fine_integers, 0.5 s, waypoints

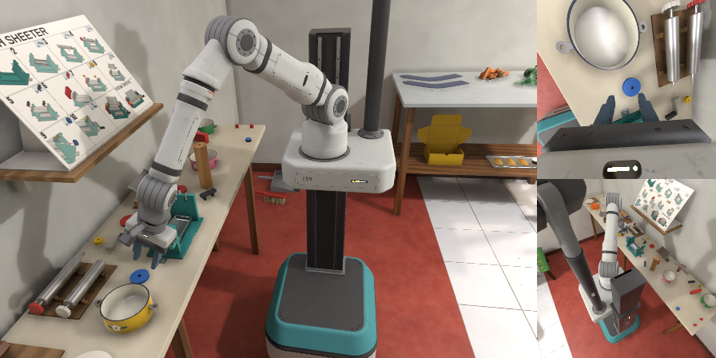R 534 -409 80, -1 -36 -93, -12 -93 36, 41. Base. Camera 1151 75 713, -84 -20 -51, -20 98 -6
53367,-40913,7980,27660,-1678,226,4091,0,0,0

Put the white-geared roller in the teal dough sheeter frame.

57289,-54710,6381,27038,191,-10,4091,0,0,-1
